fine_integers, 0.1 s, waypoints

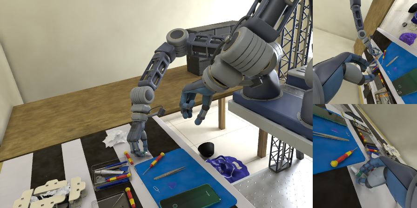R 725 -176 684, -12 18 -98, 85 53 0, 17, tips 12 24 105, 19 54 105, 5 54 105, -8 37 47. L 648 83 926, 29 -4 -96, -16 98 -9, 24, tips 13 -21 105, 20 -58 106, 6 -58 105, -8 -34 55. Camera 916 556 1225, -31 -85 -42, -91 39 -11
72524,-17614,68377,-14235,-25808,-1482,1703,1155,2434,10465,1940,5383,10517,499,5410,10480,-828,3650,4722,64831,8253,92613,-2426,28384,-886,2427,1282,-2097,10458,1965,-5813,10556,563,-5756,10472,-823,-3394,5519

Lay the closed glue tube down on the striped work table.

72493,-17583,68405,-14287,-25702,-1588,3725,1256,1385,10465,1942,6359,10510,500,6634,10468,-828,3500,5122,64870,8162,92615,-2384,28390,-872,2463,1267,-2107,10457,1997,-5810,10522,566,-5749,10475,-824,-3369,5364
